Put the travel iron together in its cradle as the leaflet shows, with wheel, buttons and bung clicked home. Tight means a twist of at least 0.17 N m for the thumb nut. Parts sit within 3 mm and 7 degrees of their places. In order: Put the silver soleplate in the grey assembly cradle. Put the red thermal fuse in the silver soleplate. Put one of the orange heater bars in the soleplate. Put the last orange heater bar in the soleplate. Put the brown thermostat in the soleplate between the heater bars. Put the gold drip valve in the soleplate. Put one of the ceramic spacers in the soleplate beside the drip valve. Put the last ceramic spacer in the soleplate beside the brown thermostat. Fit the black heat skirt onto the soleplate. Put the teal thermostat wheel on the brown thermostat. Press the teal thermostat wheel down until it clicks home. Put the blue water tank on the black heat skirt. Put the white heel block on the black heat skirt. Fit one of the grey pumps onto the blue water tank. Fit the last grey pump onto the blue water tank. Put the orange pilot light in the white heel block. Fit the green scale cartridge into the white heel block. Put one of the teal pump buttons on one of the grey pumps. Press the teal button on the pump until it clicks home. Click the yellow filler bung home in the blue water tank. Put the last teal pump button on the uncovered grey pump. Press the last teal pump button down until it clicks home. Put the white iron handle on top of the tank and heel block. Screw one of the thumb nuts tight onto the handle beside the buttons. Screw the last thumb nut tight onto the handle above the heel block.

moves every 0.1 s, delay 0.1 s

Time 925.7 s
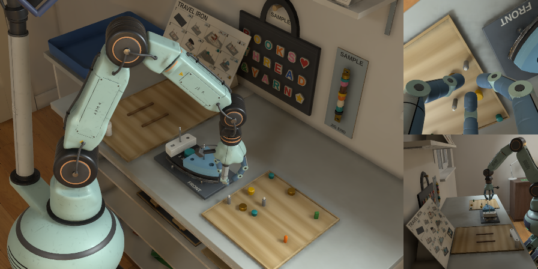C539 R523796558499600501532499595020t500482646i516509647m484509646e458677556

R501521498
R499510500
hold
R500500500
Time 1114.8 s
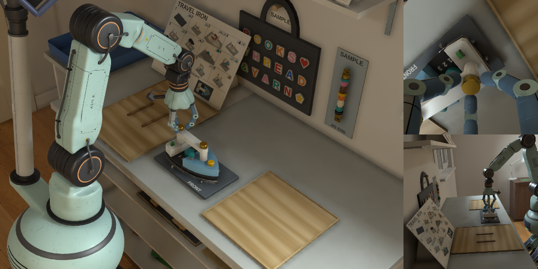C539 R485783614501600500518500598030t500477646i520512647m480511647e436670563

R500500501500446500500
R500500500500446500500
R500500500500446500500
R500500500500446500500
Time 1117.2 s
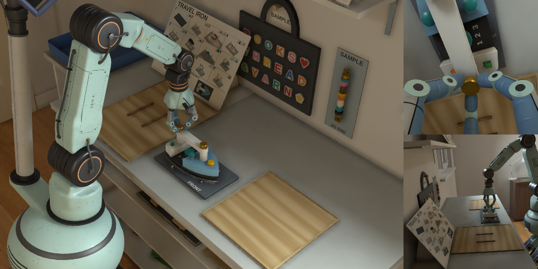C539 R485783614501600500405501532020t500482646i516508646m485510646e436670563

R500499500500553500500
R501500500500552501500i489495495
R501500500500553500500
R500499500500553500500
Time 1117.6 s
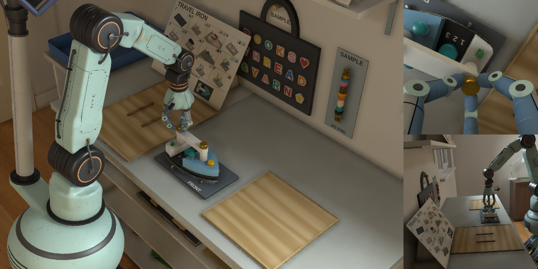C539 R485784614500600500456500590020t500482646i516508646m485509646e436670563

R500499500500552500500
R500500500500553500500
R500500500500552500500
R500499500500552500500m510491495
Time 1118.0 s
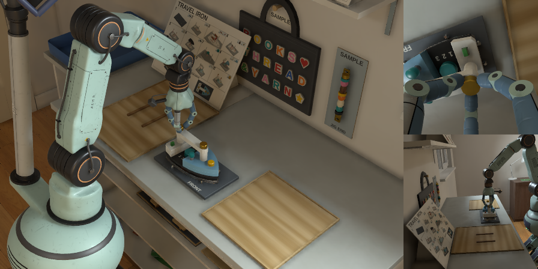C539 R485784614500600500542500591020t500482646i516508646m485509646e436670563

R500500500500553500500
R500500500500553500500
R500500499500553500500
R500500500500549500500
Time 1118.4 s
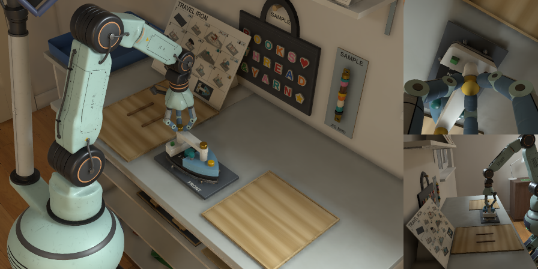C539 R485784614500600500590500543020t500482646i516508646m485509647e436670563

R500500500500531500500
R500500500501512500500t500506498i493497497m506493496
hold
R500500500500500500500i492497497
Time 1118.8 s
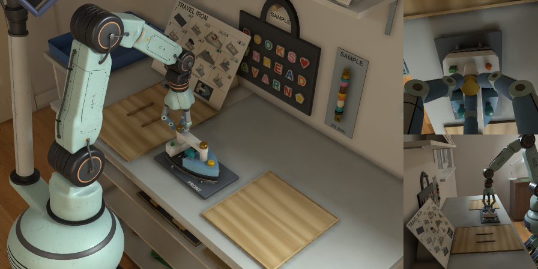C539 R485784614500600501600500507020t500481646i516508646m485509647e436670563

Rt500509496i489495495m510491494
R499500500t500515493i482491490m517488489
Rt500512495i486494493m513489492
Rt500513494i484492491m516488490
Rt500514493i482491489m518487488
Rt500516492i480489488m520486487
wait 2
R500500500500511500500
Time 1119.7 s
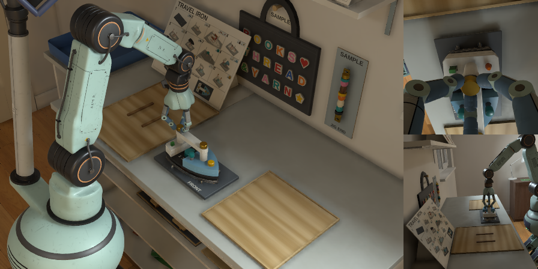C539 R485784614500600501600500507019t500482646i515508646m485509646e436670563

R500500500500522500500
R500500500500526500500t500513493i483492490m516487489
R499500500500526500500t500511495i486493493m513489492
R499500500500527500500
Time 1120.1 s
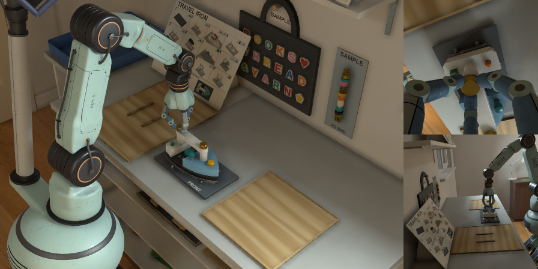C539 R485784614500600501596500472019t500482646i515508646m485509646e436670563

R500500500500526500500
R500500501500526500500t500513494i483492491m515487490
R500500501500526500500t500514493i481491489m516486489
R500500500500522500500t500516492i479490488m518484487
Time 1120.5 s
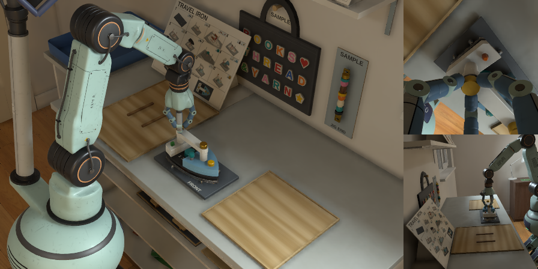C539 R485784614500600500581500441019t500482646i516508646m486510646e436670563

R500500500500517500500i479491488
R499499501500516500500
R499499501500516500500m517483487
R500500500500515499500
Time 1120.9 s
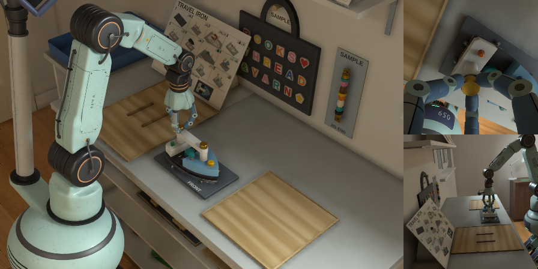C539 R485784614500600500562500422019t500483646i516507646m486510646e436670563

R500499500500515499500
R499499501500515500500i478493488m516481488
R500499501500516500500
R500499500500516500500
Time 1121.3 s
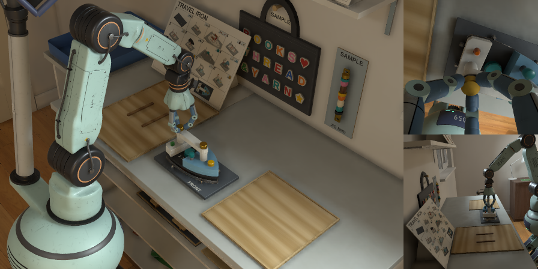C539 R485784614501600500540500408019t500482646i516507646m486510646e436670563

R499499500500515500500
R499499500500515500500
R499499500500515500500i478494488m515480487
R499499501500511500500
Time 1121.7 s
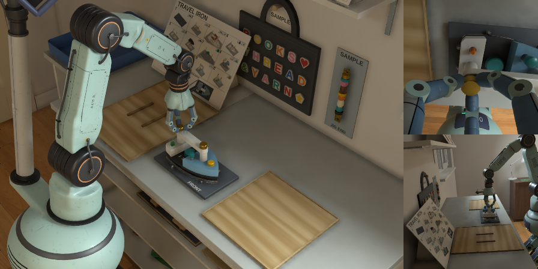C539 R485784614501600500519500402019t500482646i516506646m486510646e436670563

R499499501500507500500
R499499500500506500500
R499499500500506500500t501516492i477495488m514479487
R499499501500505500500
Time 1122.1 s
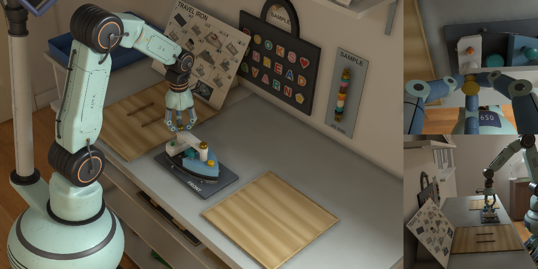C539 R485784614501600500510500401019t500482646i516506646m486510646e436670563

R500499501500505500500
R499499500500505500500
R499499500500505500500
R499499500500506500500t501516492i476496488m514478487
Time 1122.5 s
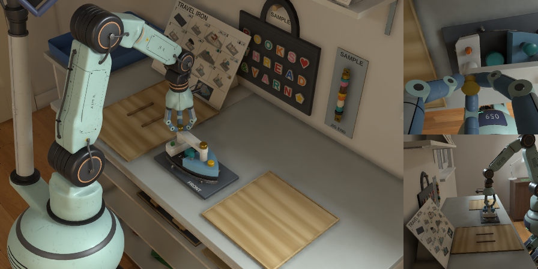C539 R485784614501600500503500400019t500482646i516507646m486510646e436670563

R499499500500506500500
R499499501501505500500
R499499501500505500500
R499499500500506500500
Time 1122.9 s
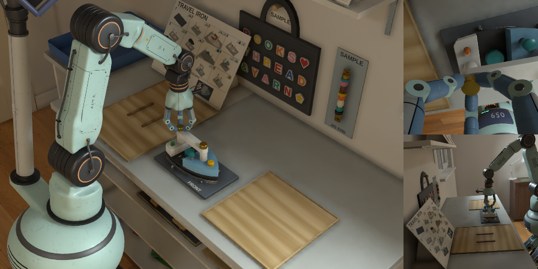C539 R485784614501600501496501400019t500482646i516507646m485509646e436670563

R499500500500506500500
R499500500500505500500
R500499499500505500500t501513493i477493487m520496490
R499500498500505501500t501510495i480488487m510511501
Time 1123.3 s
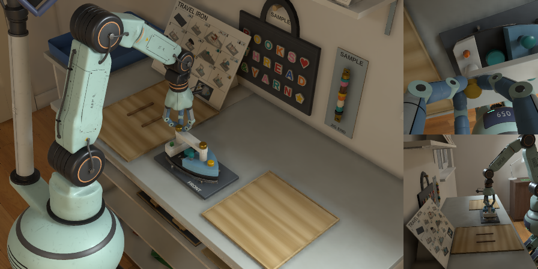C539 R485783615501600500488501401012t500489643i510512645m490489638e436670563

R497501499500505501500t500509496i483486489m516508496
hold
Ri483487489
hold
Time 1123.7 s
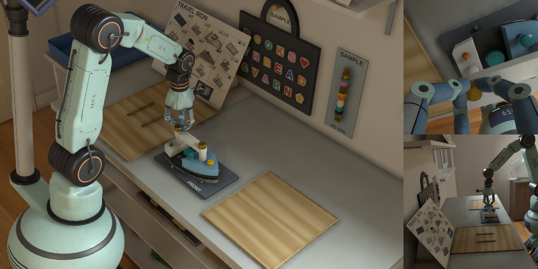C539 R485783615500600501482501402010t500491643i511511645m489490639e436670563

hold
R499500500500500500500
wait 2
Rt500509496i481492489m518505495
Rt500508496i482497490m518504494
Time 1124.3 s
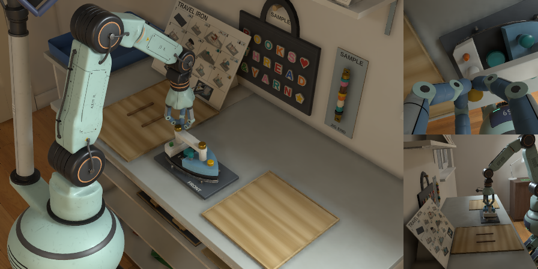C539 R485783615501600501482501402004t500493642i509503643m490492640e436670563

R498501498
Rt500504498i491499496m508499497
Rt500499500i501500500m499500500
Rt500497500i503501500m497502500
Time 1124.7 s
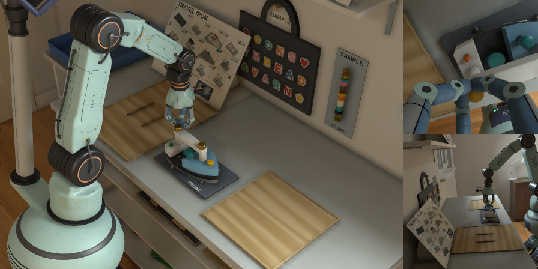C539 R486783615501600501482501402004t500493643i508503643m489492640e436670563

Rt500495499i504502500m495504500
Rt500490501i507507501m491508503
Rt500487502i509510502m490512505
Rt500487503i509511502m492518506
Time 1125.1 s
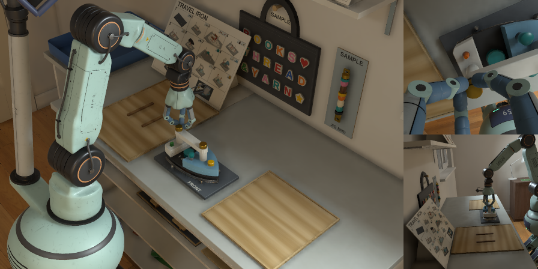C539 R485783615500600501482501402022t500482644i517507645m480497642e436670563

Rt500493502i506507502m494517505
R500498500t500498501i502502501m498513503
R499493499i499499501m501504501
R499492499
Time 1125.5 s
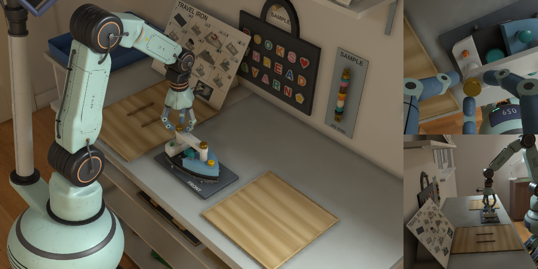C539 R485782614500600501482501402036t500475646i523513647m476514647e435670562

R499495499m503498499
R500499500499500500500
R500500500
Rm500499500
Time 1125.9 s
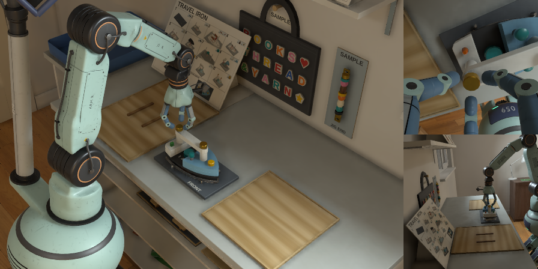C539 R485781614500600500482500402033t500475646i521512647m479513646e435669562

hold
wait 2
R500502500
R499503499
hold
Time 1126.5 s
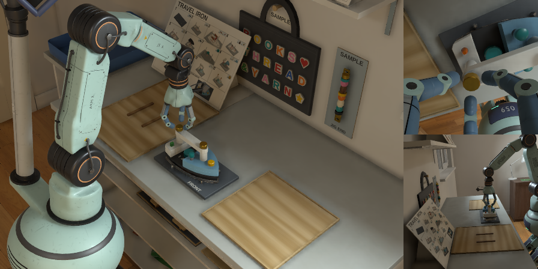C539 R484781614501600500482500402033t500475646i521512647m478512647e435669562

hold
hold
R500500500500499500500t500501500i496498499m503499499
R500501500500497500500t500507498i489494496m510495496
R500504500500494500500t500502499i495498498m504498498
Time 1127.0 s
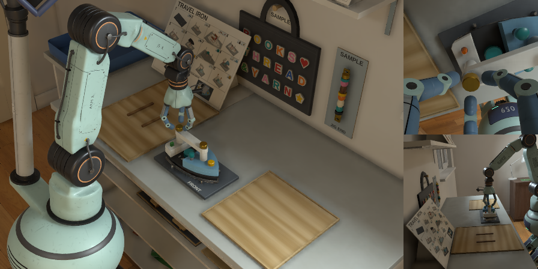C539 R484781614501600500483500401030t500476646i520511646m480512646e435669562

R500506500500488500500t500508497i490494495m510494496
R500504500500471500500t500497501i506503502m495503502
R500503500500454500500t500497502i507504503m494504503
R500503500500447500500t500495503i508504504m494505504
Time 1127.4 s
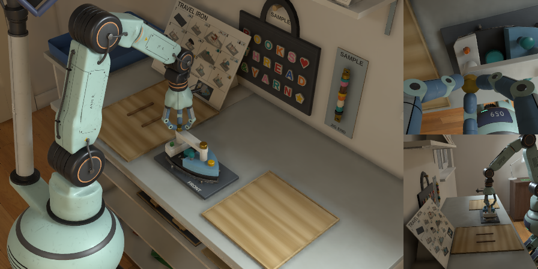C539 R484783614501600500515500401023t500480645i516510645m483509645e436670562

R500501500500444500500t500498501i504502502m497502502
R500500500500445500500i501500500m500500501
R500500500500445501500i499499499m501499499
R500500500500445501500
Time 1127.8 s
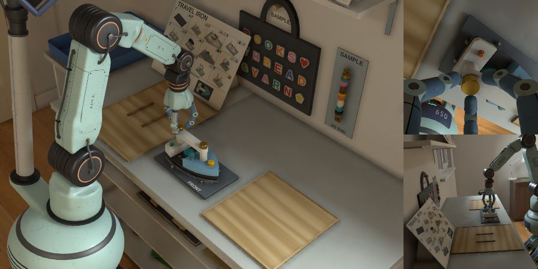C539 R484783614501600500583500444032t500477647i521512647m479512647e436670562

R500500500500445500500
R500500500500444500500
R500500500500445500500
R500500500500445500500
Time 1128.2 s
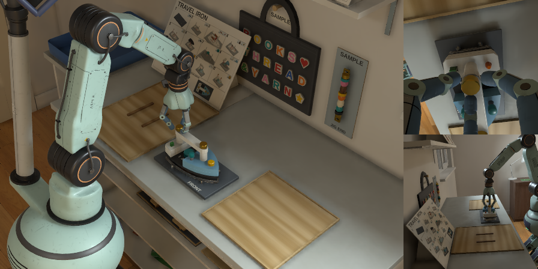C539 R484783614500600500594500533031t500477647i521511647m480511646e436670562

R500500500500446500500
R500500500500445500500
R500500500500444500500
R500500500500445500500
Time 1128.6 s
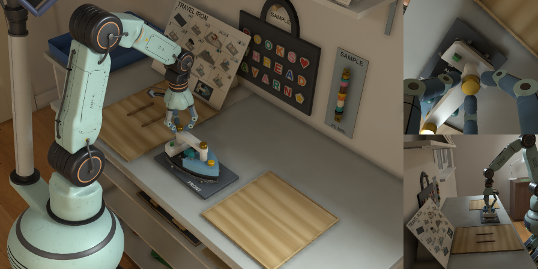C539 R484783614500600500540500592031t500477647i521511647m480511646e436670562

R500500500500445500500
R500500500500446500500
R500500500500445500500
R500500500500445499500
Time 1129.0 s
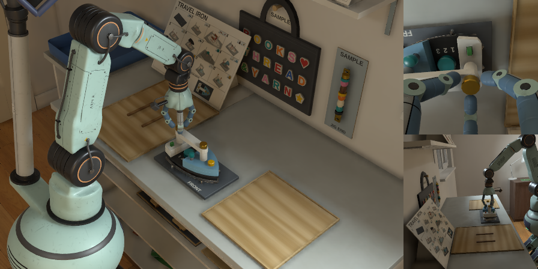C539 R484783614500600500469500595031t500477647i521511647m480511646e436670562

R500500500500446499500
R500500500499444500500
R500500500499445500500
R500500500500445500500
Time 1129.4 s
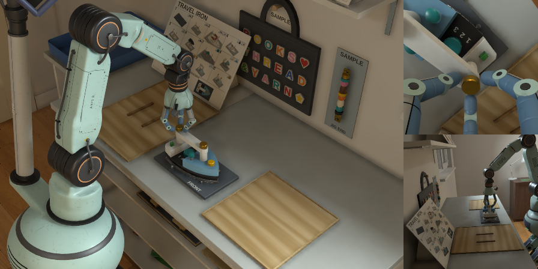C539 R484783614501600500405501532031t500477647i521511647m480511646e436670563

R500500500500445500500
R500500500500444500500
R500500500500448500500
R500500500500468500500
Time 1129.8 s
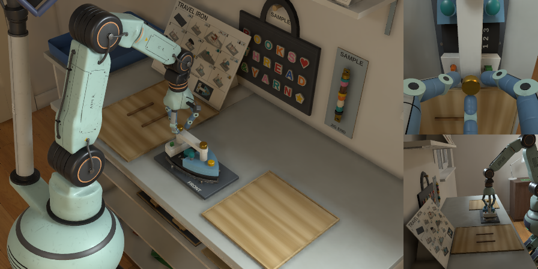C539 R484783614501600500408501462031t500477647i521511647m480511646e436670562

R500500500500489500500
hold
hold
R500500500500502500500t500505500i495498500m504498500
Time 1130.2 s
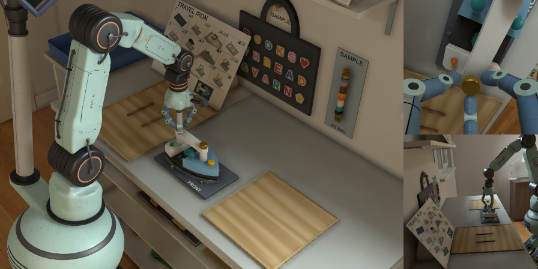C539 R484783614501600500416501445031t500477647i521511647m480511646e436670562

R500500500500503500500
R500500500500505500500t500505500i495498500m504498500
R500500500500510500500t500505500i495497500m504498500
R500500500500526500500t500502499i497498498m503499499
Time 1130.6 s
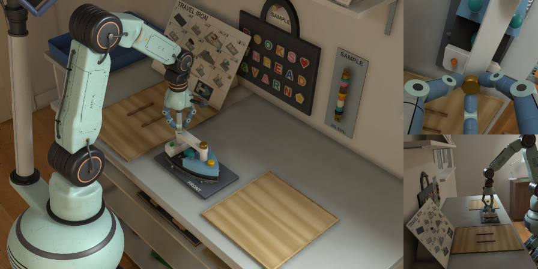C539 R484783614501600500413501450023t500481647i517510647m483510647e436670562

R500500500500542500500t500505497i492496496m507496496
R500500500500549500500t500508495i488494493m510492493
R500500500500550500500t500509496i487495494m510491494
R500500500500551500500i486498494
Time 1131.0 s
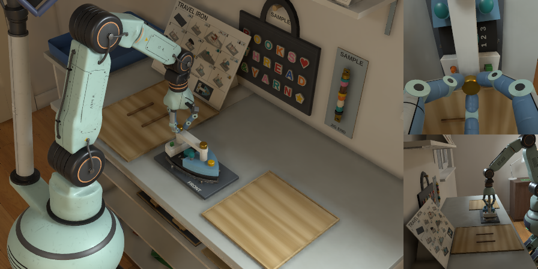C539 R484783614501600500400501509020t500483646i517506646m485511646e436670563

R500499501500551500500i486500495m507488495
R500500501500551500500i486502495
R500500501500549500500i485503495m506486495
R500500500500537500500
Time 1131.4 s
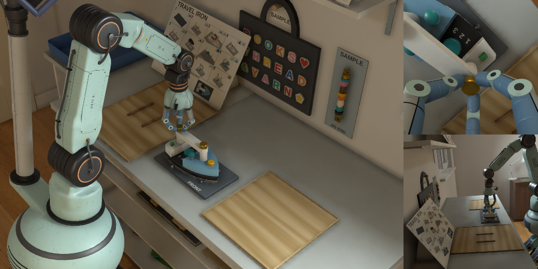C539 R484783614500600500434500575020t500482646i516507646m486512646e436670563

R500499500500524500500i488499495
R500500500500498500500
hold
Ri490495495
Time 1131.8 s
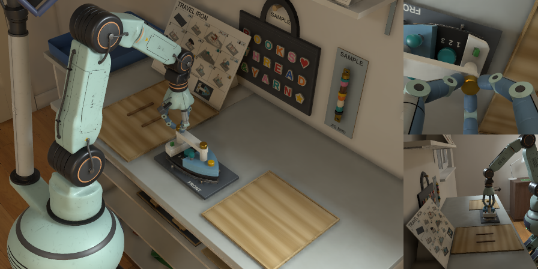C539 R484784614500600500449500586020t500482646i513511646m484508646e436670563

Ri491494496m509492495
hold
Rt500508496i493494496m508493495
R500500500500499500500t500503498i497498498m503497498
R500500499500498500500t500499500i500501500m499500500
R500499499500495500500t500497500i502502500m498501500
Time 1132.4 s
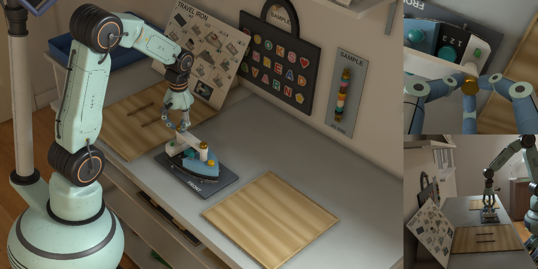C539 R484783614500600500447500585021t500481646i514511646m483508646e436670563

R500499499500490500500t500497500i503502500m497501500
R500499500500479500500m498501500
R500500500500467500500
R500500500500460500500t500499500
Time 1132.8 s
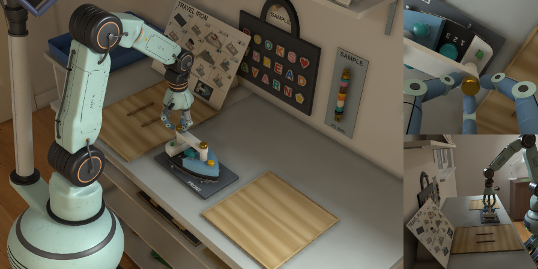C539 R484783614500600500424500564028t500478646i517513646m480509646e436670562

R500500500500459500500i502499500m500501500
R500500500500458500500i502499500
R500500500500459500500i502499500m500502500
R500500500500473500500
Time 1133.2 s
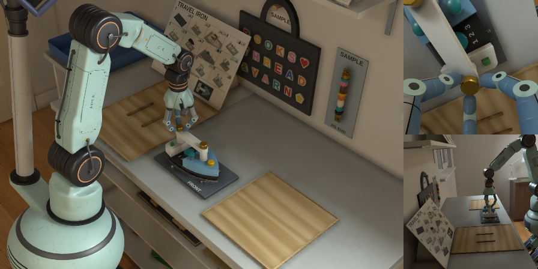C539 R484783614501600500401500515029t500477646i518512646m480510646e436670562

R500500500500489500500i501499500
hold
hold
R500501500t500503500i498499500m503499500
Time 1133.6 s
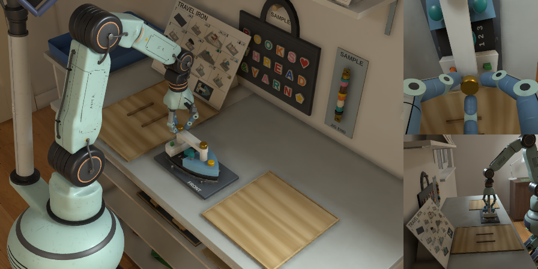C539 R484783614501600500400501498029t500477646i519511646m480512646e436670562

Rt500504500i497498500m504498500
Rt500504500
Rt500499500i497498500m504498500
R500500500t500499500i497498500m501499500
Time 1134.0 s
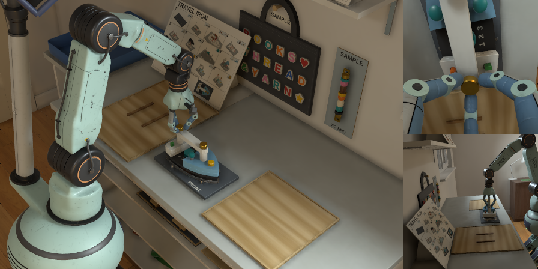C539 R484783614501600500400501498023t500480647i516509646m483510647e436670562

Rt500501500i499499500
Rt500507498i495497497m507496497
Rt500510496i490495495m511493494
Rt500511495i488493493m514492492
Rt500512495i487492493m515491492
Rm515491492
Ri486492492
R500500500500502500500t500512494m516490491
R500500500500508500500i485491492
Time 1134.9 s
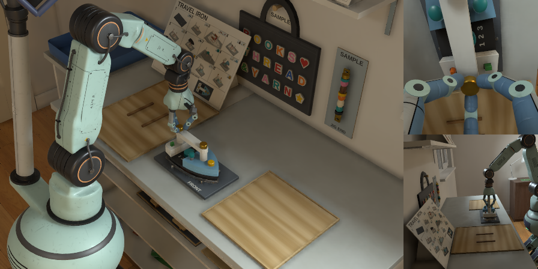C539 R484784614501600500400501499019t500482646i514508645m485509646e436670563

R500499500500515500500t500513494
R500499500500519500500i484492491m516489490
R500499500500520500500m516488490
R500499500500519500500t500515493i480493489m517486489
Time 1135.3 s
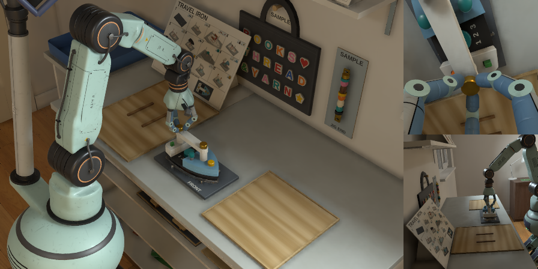C539 R484784614501600500403501525019t500482646i516506646m487512646e436670563

R500499500500519500500t500516492i478493488m517484488
R500499499501518500500i477495488m515483488
R500499499501516500500m514481488
R500499500500511500500i478498488m514480488
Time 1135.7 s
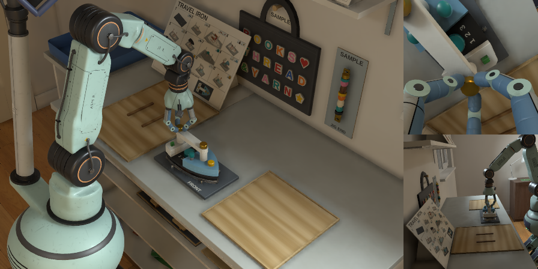C539 R484784614501600501413500549018t500482646i515504645m488514645e436670562

R500499501500507500500
R500499500500506500500i478500489m513478488
R500499500500506500500
R500499500500505500500i478501490m512476488
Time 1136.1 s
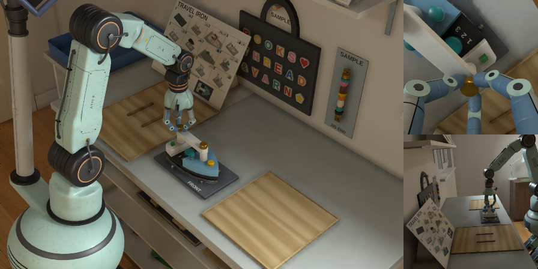C539 R484784614501600501418500557018t500482646i515504645m488513646e436670562

R500499500500505500500
R500499500500506500500i477502490m512475488
R500499500500506500500
R500499500500505500500
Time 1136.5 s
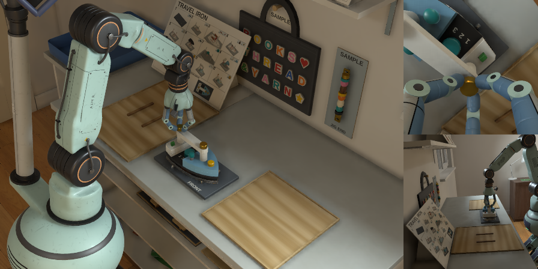C539 R484784614501600501422500563018t500482646i512509645m486512646e436670562

R500499500500505501500i481496490m513476487
R500500499500506501500i485491490
R500500499499507500500i492486493m515480487
R500500498499510500500t500518491i501486498
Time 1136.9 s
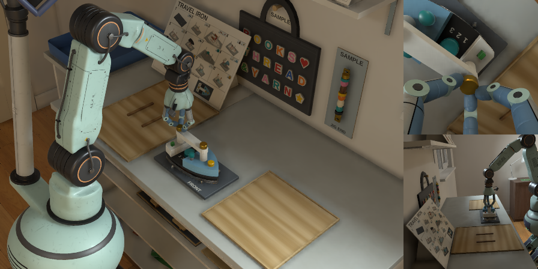C539 R484783614500600500429500570017t500480647i501514641m486508646e436670563

R500500498500513500500i503485499m514481487
R500500498500515500500t500520489i502484498m515486488
R500501498500516500500i499480496m514499494
R499502498499516500500i498477494m512506498
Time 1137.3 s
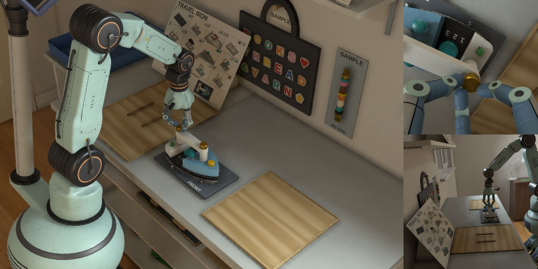C539 R485783614500600501443499582016t500482646i506516643m487494641e436670562

R498502498499515500500i497475492m512506497
R497503498499515500500t500516492i496473491m513506496
R497504499500516500500i495471489m513506495
R497504499500516501500t500512494i495473490m513507496
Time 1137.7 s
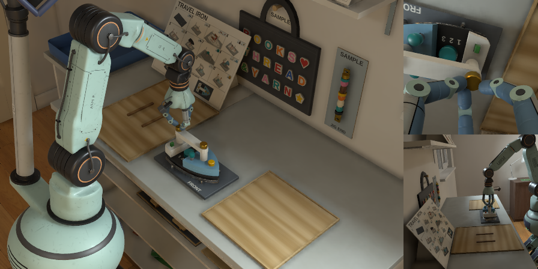C539 R485782614501600501464499593013t500486644i510515645m488498643e436670562

R497504498499515501500t500508497i497479493m508510499
R497505498499515500500t500504499i493489494m507503497
R496505498499514500500i491488493m508500496
R496506498500509501500i491490495m504498498
